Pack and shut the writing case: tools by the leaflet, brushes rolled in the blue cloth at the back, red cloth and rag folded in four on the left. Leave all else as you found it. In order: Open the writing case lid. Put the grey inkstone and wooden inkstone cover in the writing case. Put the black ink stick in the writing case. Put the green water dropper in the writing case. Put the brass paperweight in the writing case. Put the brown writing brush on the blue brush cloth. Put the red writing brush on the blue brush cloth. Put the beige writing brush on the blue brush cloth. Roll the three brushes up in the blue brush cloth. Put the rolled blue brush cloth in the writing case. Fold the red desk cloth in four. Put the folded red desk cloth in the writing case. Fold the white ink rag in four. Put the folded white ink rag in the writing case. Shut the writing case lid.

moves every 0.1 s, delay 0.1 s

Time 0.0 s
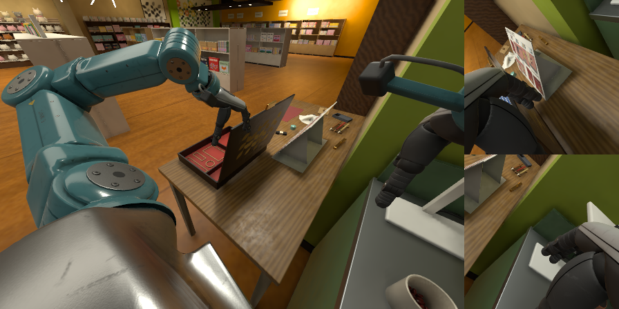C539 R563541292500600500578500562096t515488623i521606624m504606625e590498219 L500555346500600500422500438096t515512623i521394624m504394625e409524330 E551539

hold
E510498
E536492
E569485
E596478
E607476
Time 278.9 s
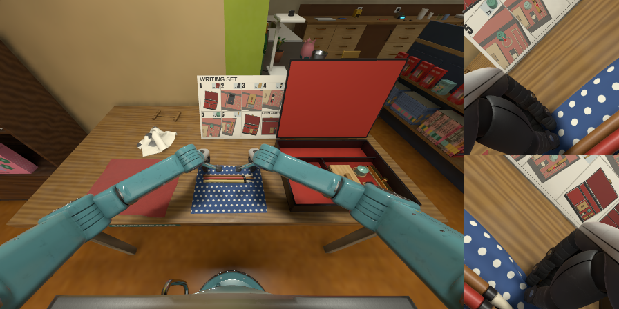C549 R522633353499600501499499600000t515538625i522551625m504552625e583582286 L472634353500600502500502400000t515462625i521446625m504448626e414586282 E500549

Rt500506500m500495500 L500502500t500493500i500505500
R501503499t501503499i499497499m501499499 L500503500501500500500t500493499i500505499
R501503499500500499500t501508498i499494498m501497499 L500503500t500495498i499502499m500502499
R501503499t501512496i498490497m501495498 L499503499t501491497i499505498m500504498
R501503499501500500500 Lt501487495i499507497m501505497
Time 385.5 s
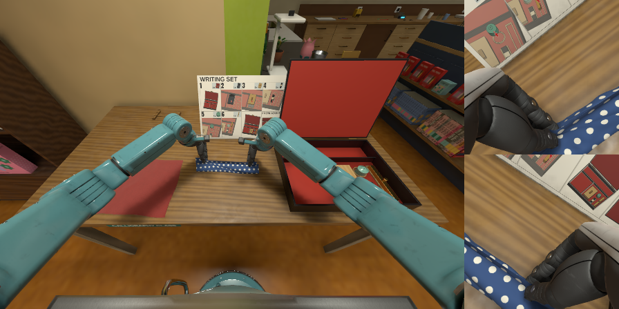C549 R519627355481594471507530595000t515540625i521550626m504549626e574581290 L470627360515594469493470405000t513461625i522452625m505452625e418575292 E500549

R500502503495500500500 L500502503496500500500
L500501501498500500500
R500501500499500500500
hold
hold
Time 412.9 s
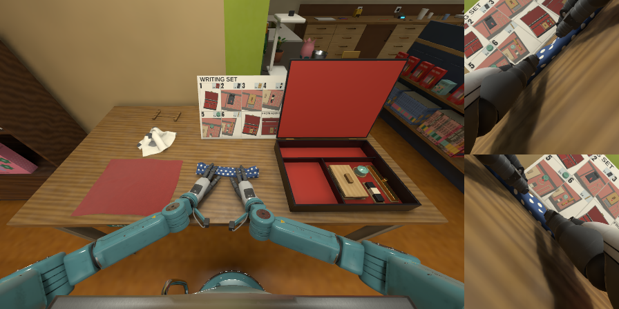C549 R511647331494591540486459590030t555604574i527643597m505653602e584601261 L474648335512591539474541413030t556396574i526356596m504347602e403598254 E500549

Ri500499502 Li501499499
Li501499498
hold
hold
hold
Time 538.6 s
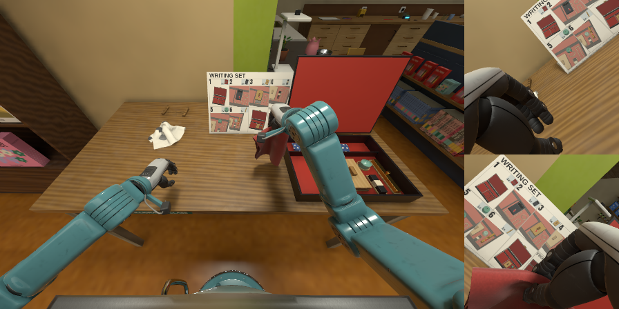C549 R533579352500594534501466594000t515537626i522552626m505553626e573593279 L449609325509593534499535406018t515470624i521436625m504437625e390592240 E500549

hold
hold
hold
hold
hold
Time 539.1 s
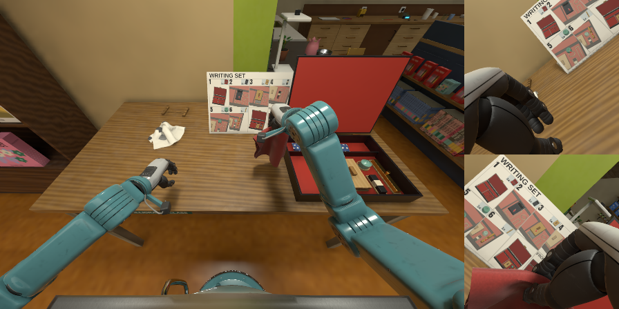C549 R533579352500594534501466594000t515537626i522552626m505553626e573593279 L449609325509593534499535406018t515470624i521436625m504437625e390592240 E500549

hold
hold
hold
hold
hold
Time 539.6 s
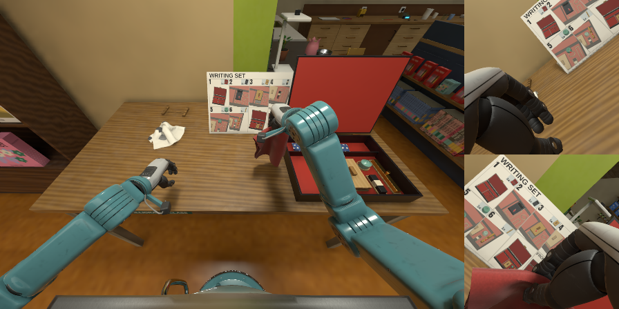C549 R533579352500594534501466594000t515537626i522552626m505553626e573593279 L449609325509593534499535406018t515470624i521436625m504437625e390592240 E500549

hold
R506498498498500500500
R513496496497500500500
R519494494495500500500
R523493492494500500500
R526493491493500500500
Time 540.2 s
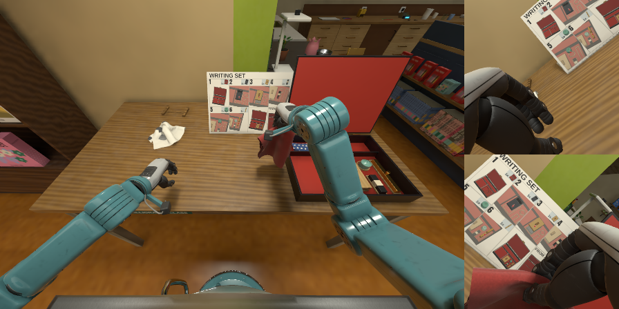C549 R538578351500595530501470595000t515537626i522552626m505553626e575592279 L449609325509593534499535406018t515470624i521436625m504437625e390592240 E500549

R528494491493500500500
R529495491493500500500
R529496490492500500500
R529498489492500500500
R528500489493501500500
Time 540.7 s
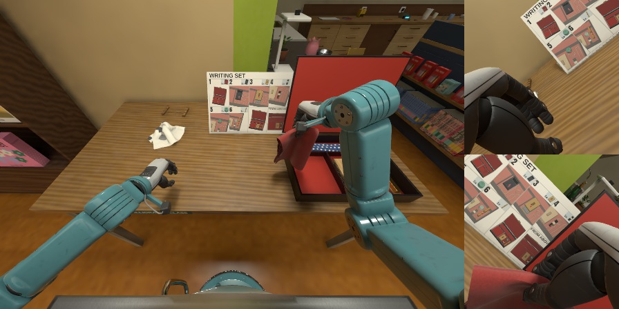C549 R553575345500598518501482598000t515537626i522552626m505553626e582589280 L449609325509593534499535406018t515470624i521436625m504437625e390592240 E500549

R528501489493501500500e525492495
R528502489492500500500e535487492
R529503489492500500500e539484489
R528505489493500500500e538484486
R527506488493500500500e537484483
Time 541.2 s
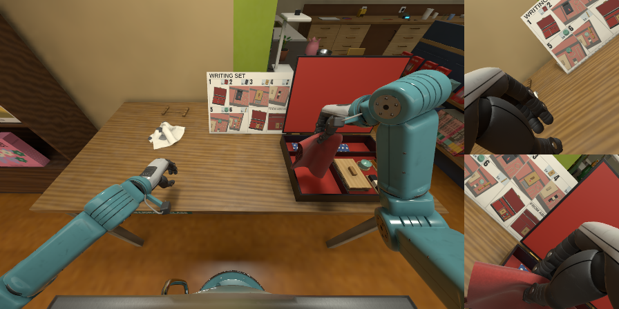C549 R568576339500600504501496600000t515537626i522552626m505553626e596584276 L449609325509593534499535406018t515470624i521436625m504437625e390592240 E500549

R527506488493500500500e535483481
R525506489494500500500e531483480
R522507491494500500500e525485482
R517507492495500500500e519488485
R513505494497500500500e513492488
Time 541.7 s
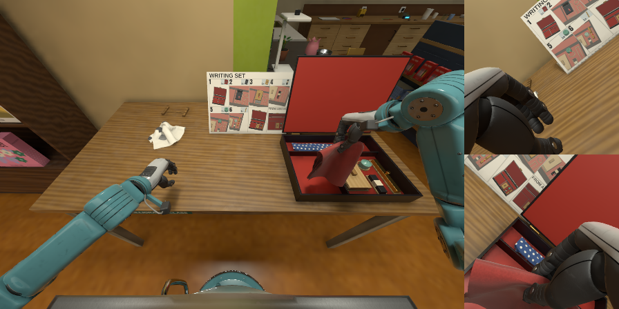C549 R581579332500600493501507600000t515537626i522552626m505553626e613576266 L449608325509593534499535406018t515470624i521436625m504437625e390592240 E500549

R507503497e507496493
hold
R500500500
hold
hold
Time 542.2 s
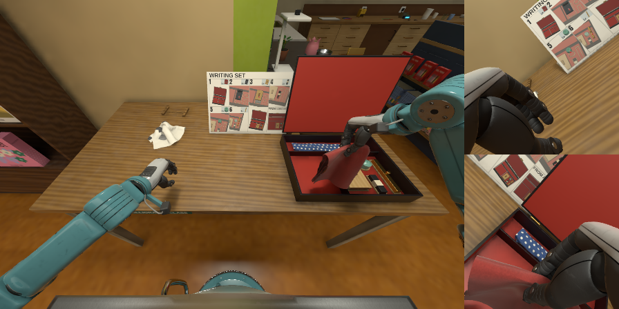C549 R585580330500599490501510599000t515537626i522552626m505553626e617573263 L449608325509593534499535406018t515470624i521436625m504437625e390592240 E500549

hold
hold
hold
hold
hold
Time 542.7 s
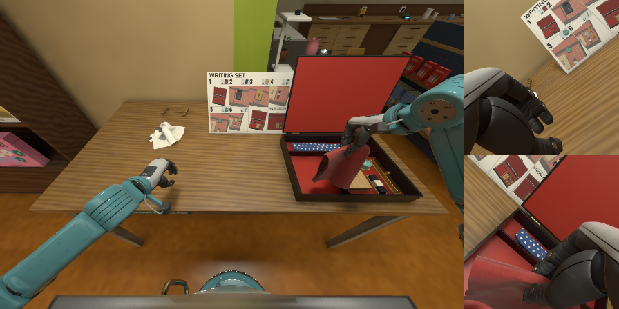C549 R585580330500599490501510599000t515537626i522552626m505553626e617573263 L449608325509593534499535406018t515470624i521436625m504437625e390592240 E500549

hold
hold
R500503504
R500508508e502496500
R500513510499500500500e504494498
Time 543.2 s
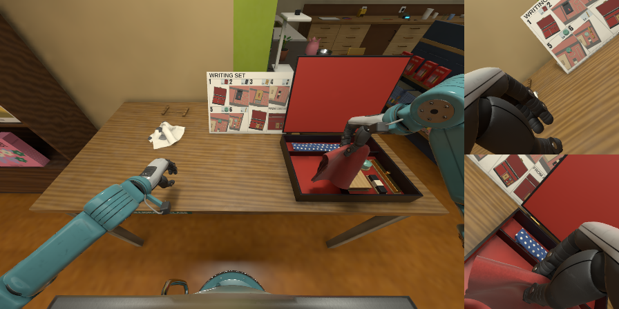C549 R585581331500599490501510599000t515537626i522552626m505553626e617573263 L449608325509593534499535406018t515470624i521436625m504437625e390592240 E500549

R500517509e502498497
R500520506499500500500
R500522503498500500500
R500523503498500500500
R500522505498500500500
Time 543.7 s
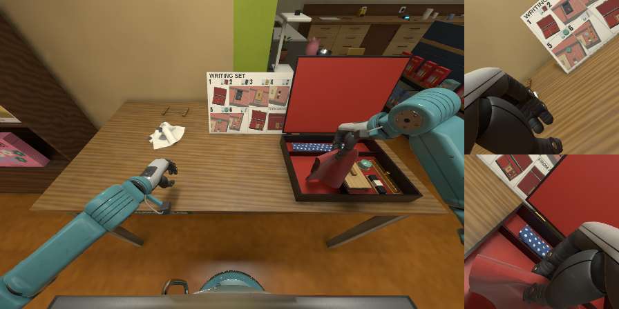C549 R585590335500599487501513599000t515537626i522552626m505553626e617574262 L449609325509593534499535406018t515470624i521436625m504437625e390592240 E500549

R500520508497500500500
R500517512496500500500
R500511513497500500500
R499507510498500500500
R500503505
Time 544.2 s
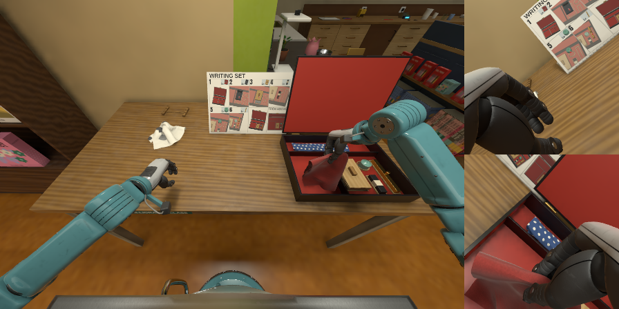C549 R585600339500598482501518598000t515537626i522552626m505553626e614577264 L449609325509593534499535406018t515470624i521436625m504437625e390592240 E500549

hold
R500500500
hold
hold
hold
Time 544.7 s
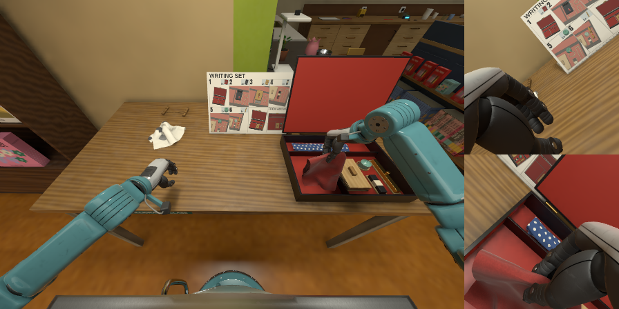C549 R585601341500598481501519598000t515537626i522552626m505553626e613577265 L449609325509593534499535406018t515470624i521436625m504437625e390592240 E500549

hold
hold
hold
hold
hold
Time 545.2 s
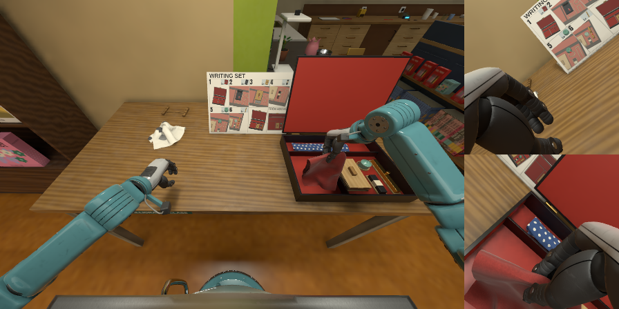C549 R585601341500598481501519598000t515537626i522552626m505553626e613577265 L449609325509593534499535406018t515470624i521436625m504437625e390592240 E500549

hold
hold
hold
hold
hold
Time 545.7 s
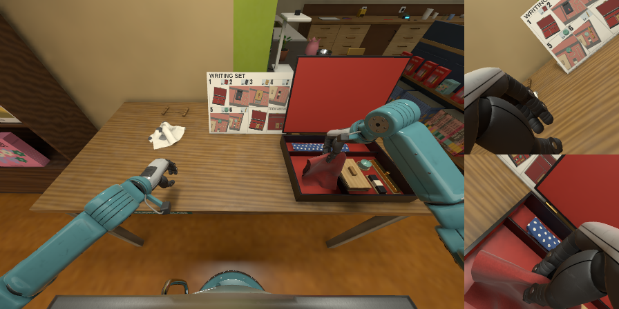C549 R585601341500598481501519598000t515537626i522552626m505553626e613577265 L449609325509593534499535406018t515470624i521436625m504437625e390592240 E500549

hold
R500502505499500500500
R500505511497500500500
R499508516496500500500
R499510518496500500500
R499512519496500500500
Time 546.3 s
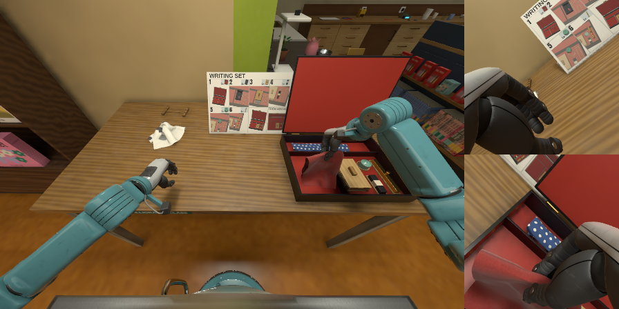C549 R585603344500597478502522597000t515537626i522552626m505553626e611577269 L449609325509593534499535406018t515470624i521436625m504437625e390592240 E500549

R500513519497500500500
R500514518497500500500
R500515517497500500500
R499516516498500500500
R500517515498500500500
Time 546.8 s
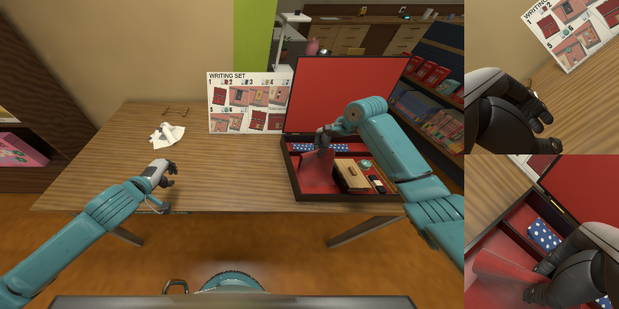C549 R584610354499596471501529596000t515537626i522552626m505553626e604576278 L449609325509593534499535406018t515470624i521436625m504437625e390592240 E500549

R500518514497500499500
R499518513497500499500
R499515510498500500500
R500510506
R501505503
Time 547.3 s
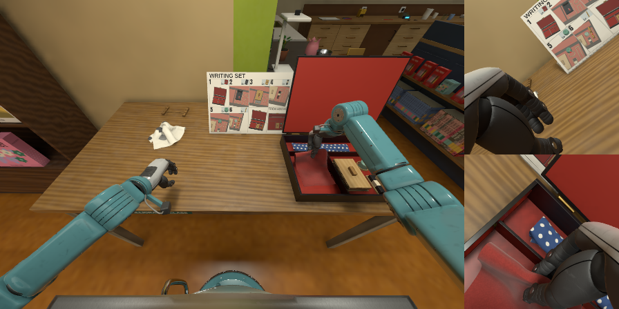C549 R584619361499594466502534594000t515537626i522552626m505553626e597575284 L449609325509593534499535406018t515470624i521436625m504437625e390592240 E500549

R501502501500500500500
hold
hold
hold
hold
R499495497501500500500
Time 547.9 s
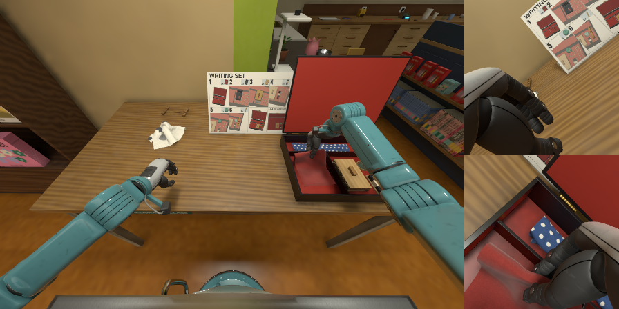C549 R584620362499594466501534594000t515537626i522552626m505553626e596575285 L449609325509593534499535406018t515470624i521436625m504437625e390592240 E500549

R499490494502500500500
R499486491502500500500
R499484489503500500500
R499482488504500500500
R499481486504500500500
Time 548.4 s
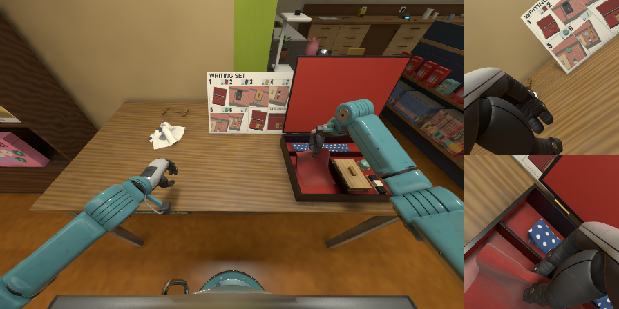C549 R584614358500595470501530595000t515537626i522552626m505553626e600576281 L449609325509593534499535406018t515470624i521436625m504437625e390592240 E500549

R500480485503500500500
R500481484503500500500
R500482484504500500500
R500482484504500500500
R501483483504500500500
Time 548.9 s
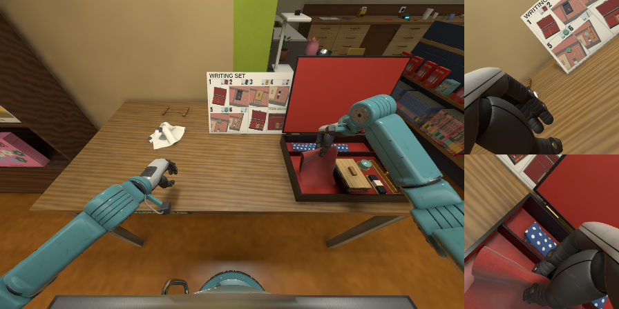C549 R584604350500598478502522598000t515537626i522552626m505553626e607576274 L449609325509593534499535406018t515470624i521436625m504437625e390592240 E500549

R500483482504500500500
R500484481504500500500
R501484481504500500500
R501484482503500501500
R500485482503500501500
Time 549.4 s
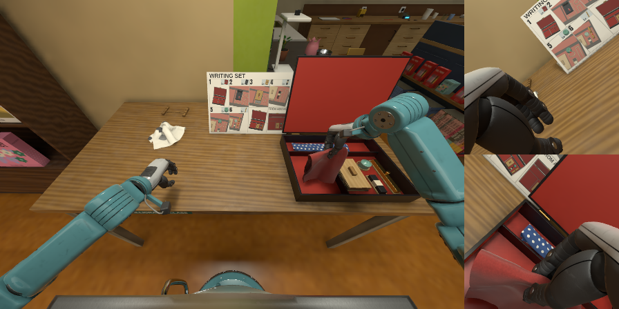C549 R584595340500599486502514599000t515537626i522552626m505553626e613576266 L449609325509593534499535406018t515470624i521436625m504437625e390592240 E500549

R500487480502500500500
R501491479502500500500
R501498481500500500500
R500506485
R500515492497500500500
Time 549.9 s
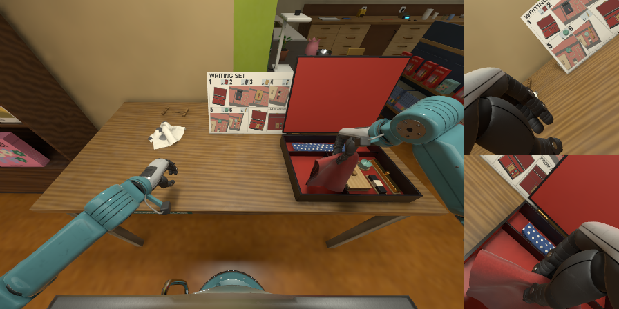C549 R584591330500599489502511599000t515537626i522552626m505553626e618575259 L449609325509593534499535406018t515470624i521436625m504437625e390592240 E500549

R500520500495500500500
R500519507495500500500
R500515512496500500500
R500511512
R499507510499500500500
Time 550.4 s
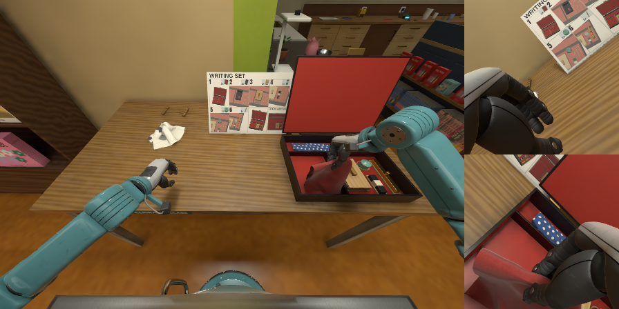C549 R584600332500598482502518598000t515537626i522552626m505553626e617577258 L449609325509593534499535406018t515470624i521436625m504437625e390592240 E500549

R499503506499500500500
hold
R500500500
hold
hold
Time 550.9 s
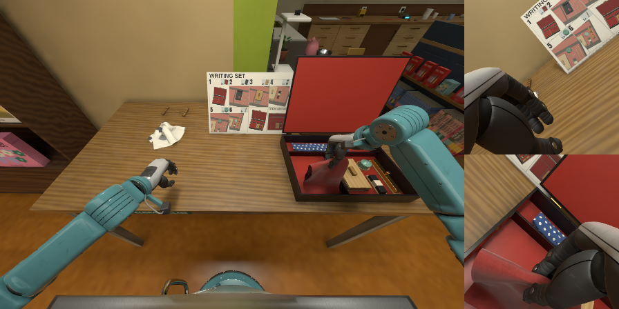C549 R584601334500598481502519598000t515537626i522552626m505553626e615577261 L449609325509593534499535406018t515470624i521436625m504437625e390592240 E500549

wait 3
R500502505499500500500
R500505510498500500500
R500509514497500500500
R500511516497500500500
R500512518496500500500
